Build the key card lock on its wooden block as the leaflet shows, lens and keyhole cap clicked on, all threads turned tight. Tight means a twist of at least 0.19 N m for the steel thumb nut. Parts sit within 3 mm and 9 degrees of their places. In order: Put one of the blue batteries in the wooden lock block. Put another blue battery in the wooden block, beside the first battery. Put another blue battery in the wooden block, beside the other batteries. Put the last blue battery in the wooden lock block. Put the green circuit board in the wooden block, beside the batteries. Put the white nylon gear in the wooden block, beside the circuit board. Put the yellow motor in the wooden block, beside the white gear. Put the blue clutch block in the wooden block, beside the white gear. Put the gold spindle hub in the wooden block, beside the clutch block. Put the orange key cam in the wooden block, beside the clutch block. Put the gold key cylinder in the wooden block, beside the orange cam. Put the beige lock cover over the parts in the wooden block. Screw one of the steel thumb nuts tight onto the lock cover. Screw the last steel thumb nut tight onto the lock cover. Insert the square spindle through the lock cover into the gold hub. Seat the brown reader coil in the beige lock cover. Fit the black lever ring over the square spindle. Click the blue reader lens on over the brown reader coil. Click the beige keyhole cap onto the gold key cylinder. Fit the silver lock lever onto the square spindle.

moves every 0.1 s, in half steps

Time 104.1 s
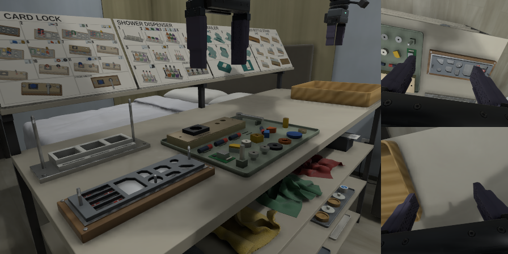C517 R645502517500600500427500432094e711403512 L509510359500600500427500431094e597475348

hold
B505502500
B517507500
B531512500
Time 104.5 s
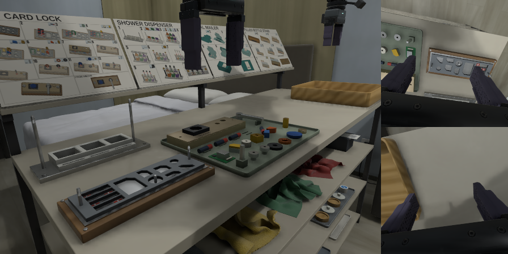C517 R641502519500600500427500432094e709403513 L505510361500600500427500431094e594475349

B542516500
B545518500
B541516499
B530511499
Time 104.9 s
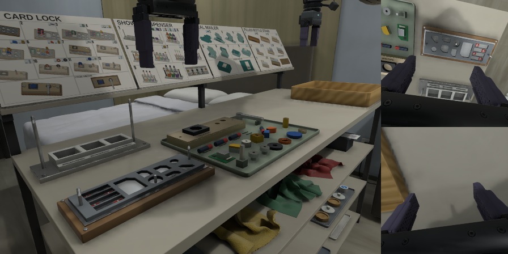C517 R622502528500600500427500432094e690403522 L485509370500600500427500432094e575475358

B514505500
hold
hold
hold
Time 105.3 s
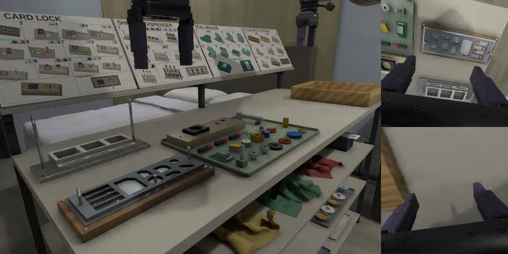C517 R621502529500600500427500432094e687403523 L485510370500600500427500432094e572475359

hold
hold
hold
R500502500 L500502500
R500514500e500514500 L500514500e500514500
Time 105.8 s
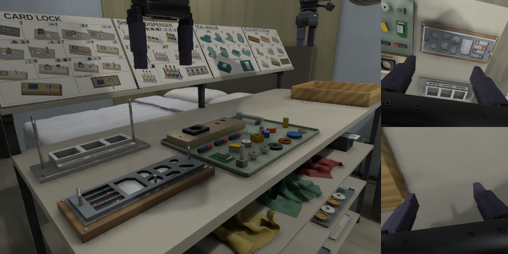C517 R621502529500600500427500432094e687403523 L484510371500600500427500432094e572475359

R500532500e500532500 L500532500e500532500
R502544499e500542500 L502544499e500542500
R500550500e497546500 L500550500e502542499
R498548501e497544500 L500550500e502540499
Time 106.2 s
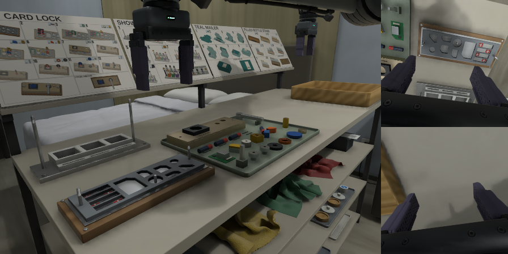C517 R621513529500600500427500432094e687412523 L484521371500600500427500432094e572483359

R500542500e500540500 L500542500e500540500
R500532500e503536500 L500532500e498540501
R500518500e503528500 L500518500e497532503
hold
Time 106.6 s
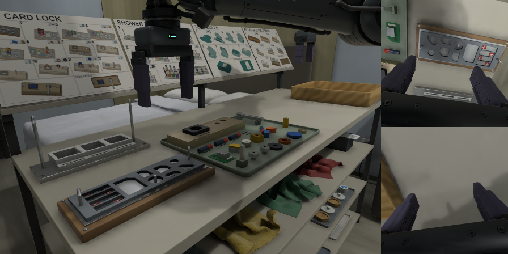C517 R621519529500600500427500432094e687420523 L485527370500600500427500432094e572491360

hold
hold
hold
L500502500500500500460
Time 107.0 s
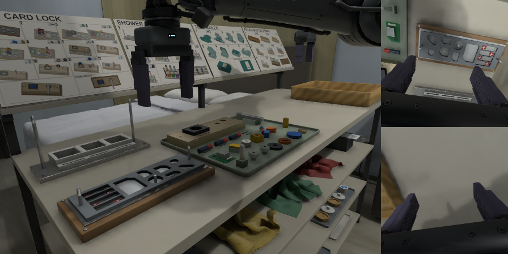C517 R621519529500600500427500432094e687420523 L485526370500600500427500432094e572491360

L500514500500500500460
L501530502500500500460
L507556505500500500460
L513578513500500500473
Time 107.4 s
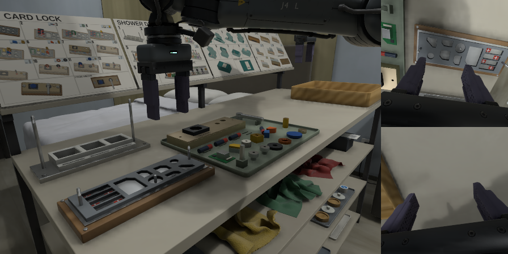C517 R621519529500600500427500432094e687420523 L485533371500600500427500432062e574492359

L530584527
L547576544
L563552557
L573528567
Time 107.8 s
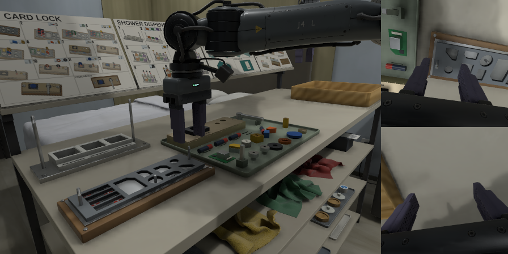C517 R621519529500600500427500432094e687420523 L495549380500600500427500432050e582492356

L577510571
L577500571
L577496571
L577496571
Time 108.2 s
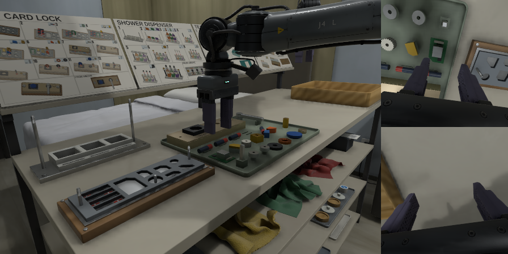C517 R621519529500600500427500432094e687420523 L514550398500600499427500432050e590491350

L578498573
L578498573
L578496573
L578496573
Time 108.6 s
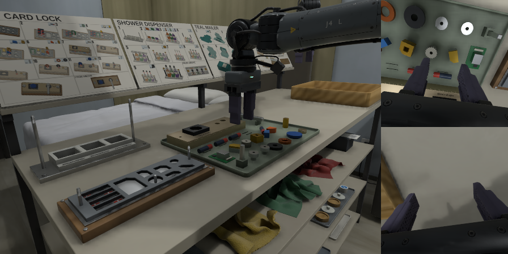C517 R621519529500600500427500432094e687420523 L530550412500600499427499431050e589490344

L577496574
L576496572
L577496571
L577498571
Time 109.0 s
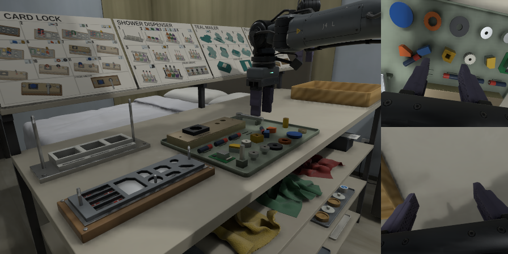C517 R621519529500600500427500432094e687420523 L550549430500600499427499431050e582491345

L573498569
L564496561
L547496544
L530498527
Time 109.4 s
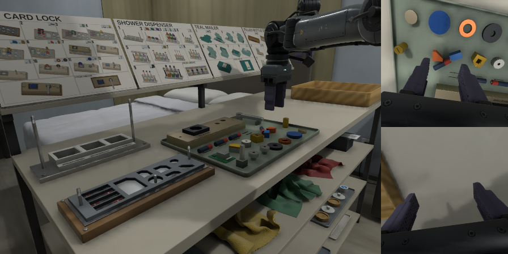C517 R621519529500600500427500432094e687420523 L562548442500600500427500432050e578492353

L515500511
L504500505
hold
hold
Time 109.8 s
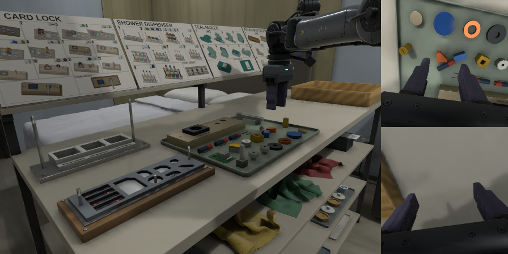C517 R621519529500600500427500432094e687420523 L563548443500600500427500431050e578492354

L498488501500502500500
L495480507500510500470
L487482516500536500500
L484490524500560500500
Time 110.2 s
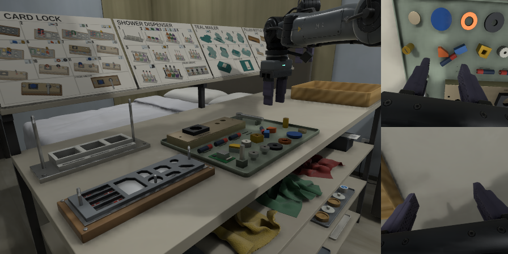C517 R621519529500600500427500432094e687420523 L562545445500600500419500442050e578492356

L482496525500568500500
L483500527500570500500
L482510528500570500500
L480522529500564500500
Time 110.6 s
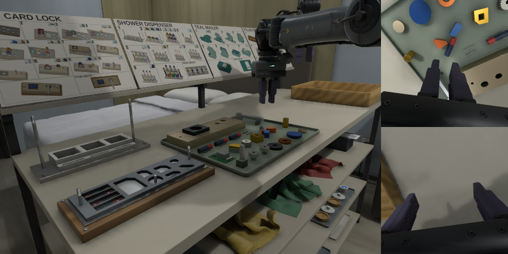C517 R621519529500600500427500432094e687420523 L558546452500600500400500498020e578492363

L484538521500540500500
L492552512500516500500
L497558503
L500556500
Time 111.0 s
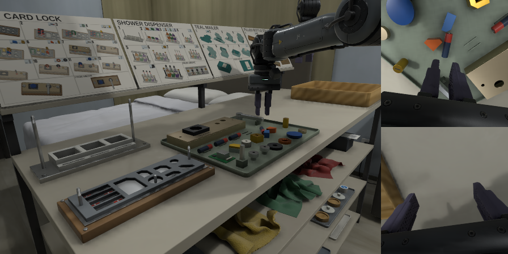C517 R621519529500600500427500432094e687420523 L556558454500600499401500511020e576491367

L500544500
L500528500
L500514500
hold
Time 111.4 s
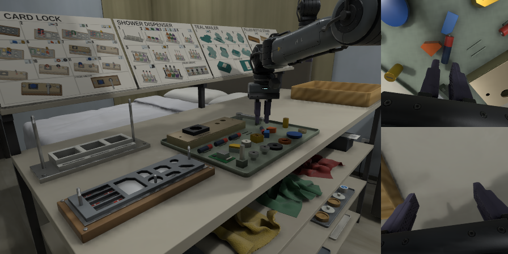C517 R621519529500600500427500432094e687420523 L556563454500600499401500511020e575491368

hold
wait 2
L500506497
L500514497503500500500
L500520500
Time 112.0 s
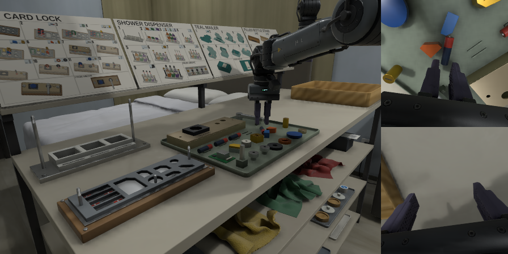C517 R621519529500600500427500432094e687420523 L556565454500600500401500511020e575491367

L500522500
L500518500
L500514500
L500508500
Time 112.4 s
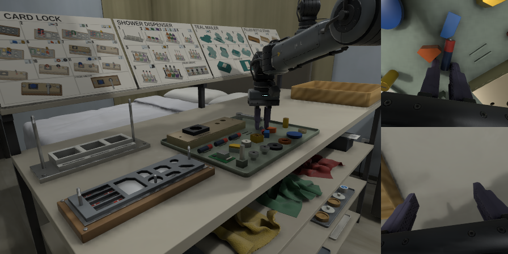C517 R621519529500600500427500432094e687420523 L556569453500600501401500511020e574491368

hold
hold
L500500500500500500487
hold
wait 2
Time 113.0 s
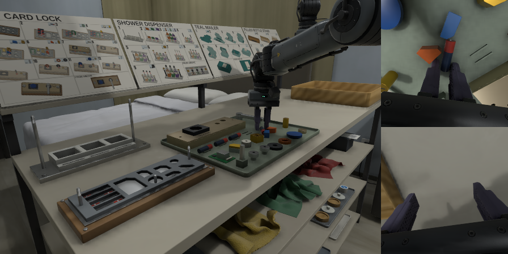C517 R621519529500600500427500432094e687420523 L556569454500600501401500511020e574491368

hold
hold
L500492500
L500480500
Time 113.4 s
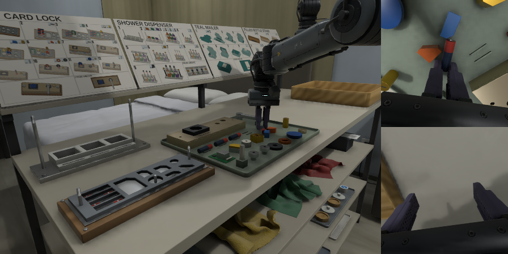C517 R621519529500600500427500432094e687420523 L556568454500600501401500511013e574491368

L500464500
L499444498
L491432489500502500500
L475434474500504500500
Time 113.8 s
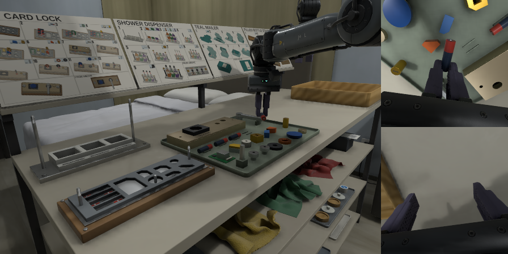C517 R621519529500600500427500432094e687420523 L554555452500600501401500512013e576491365

L455452452497508500500
L440478433497512500500
L433494426500514500500
L431500422500514500500
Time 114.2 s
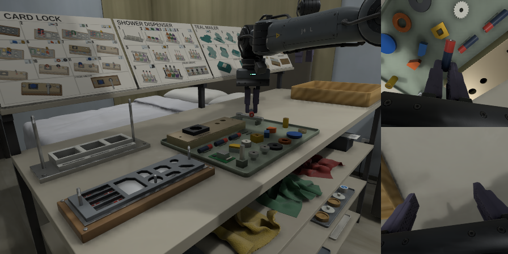C517 R621519529500600500427500432094e687420523 L543550439500600501402500520013e581492358

L428502422498516501500
L427500425498516501500
L429500424498516501500
L431500422498516501500
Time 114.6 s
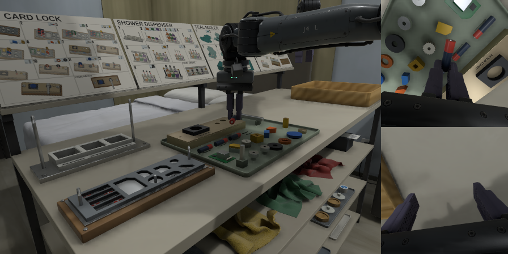C517 R621519529500600500427500432094e687420523 L525551420500600500406500533013e585492354

L428500422500516500500
L428500422500514500500
L429500424498514501500
L429500424498516501500
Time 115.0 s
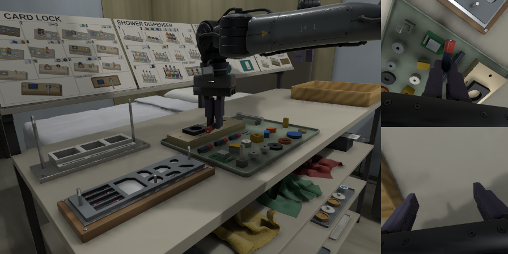C517 R621519529500600500427500432094e687420523 L509551403500600500410500544013e585492357

L429498424498516501500
L429500424498516501500
L429500424500516500500
L429498424500514500500
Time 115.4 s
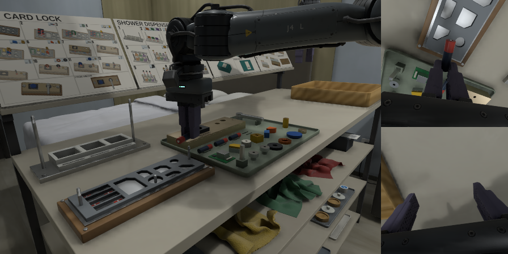C517 R621519529500600500427500432094e687420523 L495551388500600501416500554013e578492361

L429498424498514501500
L428500422498516501500
L428500422498516501500
L429498424500516500500
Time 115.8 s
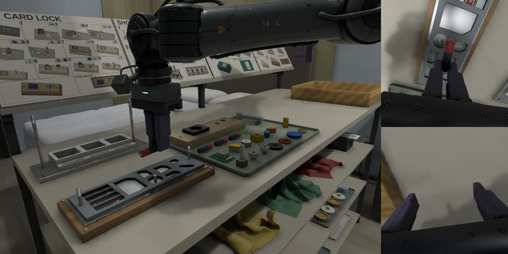C517 R621519529500600500427500432094e687420523 L477551368500600500424500565013e564490359

L431498422500516500500
L429498424498514501500
L439512436498512501500
L459534456501508502500
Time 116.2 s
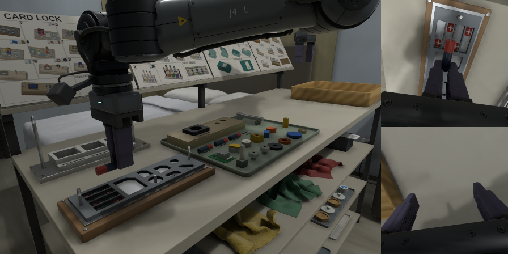C517 R620519529500600500427500432094e687420523 L463553353500600500431500572013e549486351

L481546477e480488467
L496542493e495496481
L500532500498500501500e500498487
L501520502
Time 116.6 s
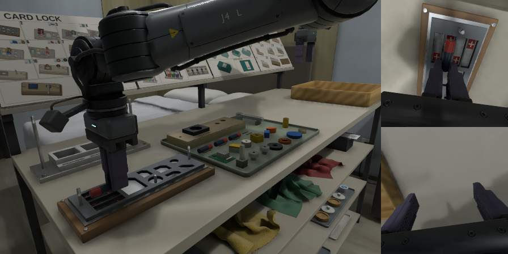C517 R621519529500600500427500432094e687420523 L461560351500600500432500573013e545484346

L501510502
hold
hold
hold
L497504500
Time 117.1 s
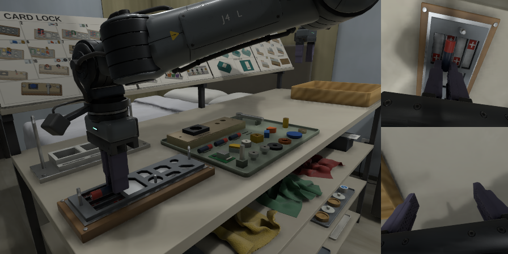C517 R621519529500600500427500432094e687420523 L462562351500600500432500573013e545484345

L496508501502500499500
L496510501
L497510500
hold
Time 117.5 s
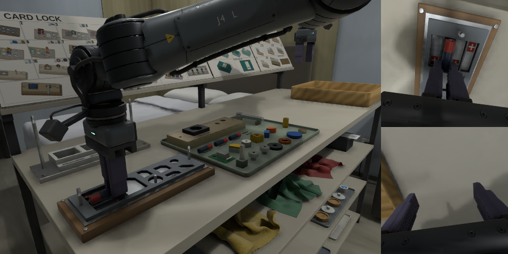C517 R621519529500600500427500432094e687420523 L461564351500600500432500573013e543483345

L502502499
hold
hold
L501500502
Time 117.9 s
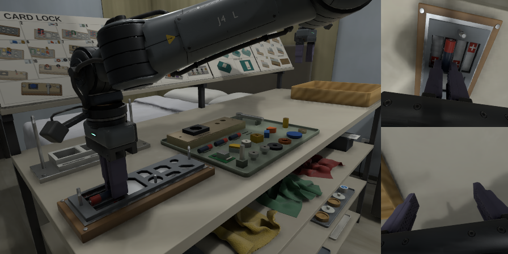C517 R621519529500600500427500432094e687420523 L461564351500600500432500573013e544483345

L503500503500500500510
L501500502500500500507
hold
hold
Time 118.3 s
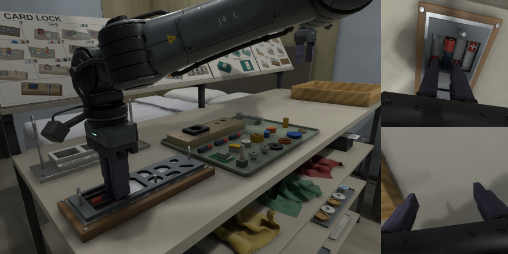C517 R621519529500600500427500432094e687420523 L461564351500600500432500573022e544483345

L500498500
L498488501
L501472504
L510452515500496500500
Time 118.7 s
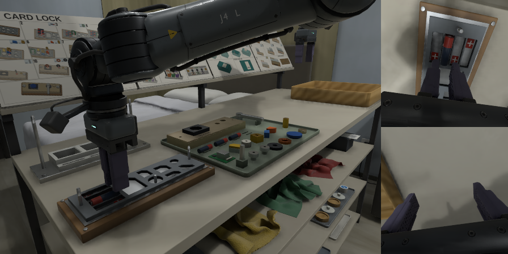C517 R621519529500600500427500432094e687420523 L461559352500600501431500573020e545484346

L522442526500488500500
L537456545499474498500
L547476560499460498500
L552490566500452500500
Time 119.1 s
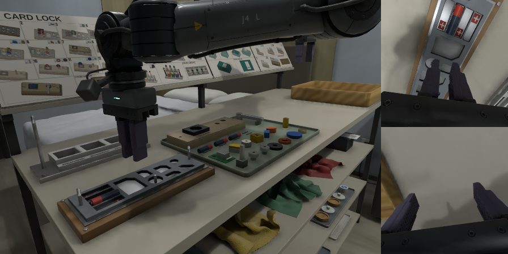C517 R621519529500600500427500432094e687420523 L468551361500600500419500558020e554488355

L549498563500448500537
L547502563500448497500
L547500563502450499500
L547500563500450500500
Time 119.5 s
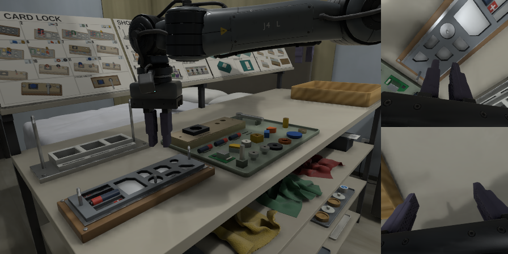C517 R621519529500600500427500432094e687420523 L479551375500600501403500522020e566491360

L548502561499450498500
L547500560500450500500
L545500561500450500500
L548502561500448500500
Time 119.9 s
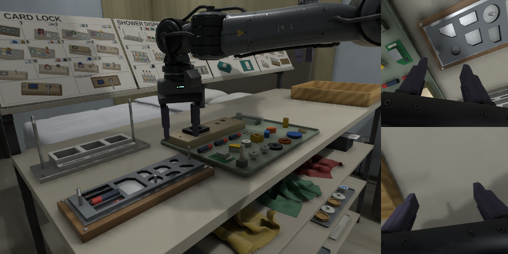C517 R621519529500600500427500432094e687420523 L491551390500600500402500478057e575492360

L547500563500448500500
L548500561500450500500
L547502560500450500500
L544510560502454499500
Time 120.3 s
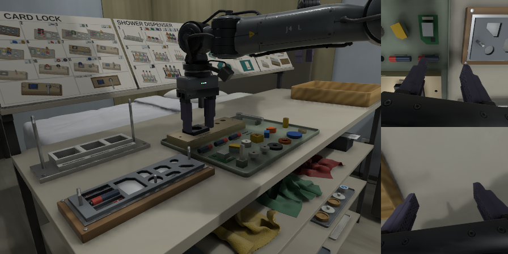C517 R621519529500600500427500432094e687420523 L502551404500600500418500442057e579492357

L540522555502462499500
L527540535500478500500
L510554512
L501546502
